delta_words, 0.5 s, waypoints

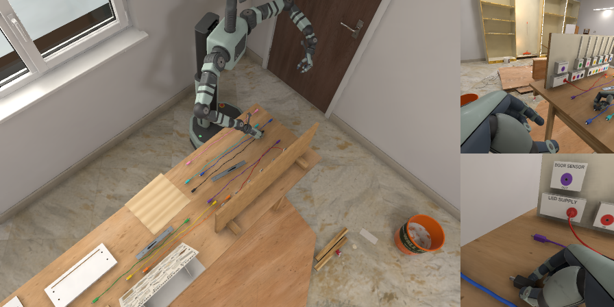R 291 1879 1188, 48 74 47, 71 -1 -70, 3, tips 13 29 105, 13 51 106, 6 37 63, -9 34 56. L 537 1669 1551, -67 62 -41, -52 0 85, 14, tips 13 -20 105, 13 -58 106, 5 -36 63, -8 -34 55. Base. Camera 1892, 4 88 48, 100 -5 0

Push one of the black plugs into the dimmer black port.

R left 8 up 59 near 27 tipaway 8 cw 14 close 3t501510497i502491497m500500495r500500497 L right 0 tipaway 0t500500500i500499500m500500499r500500500 B500500500
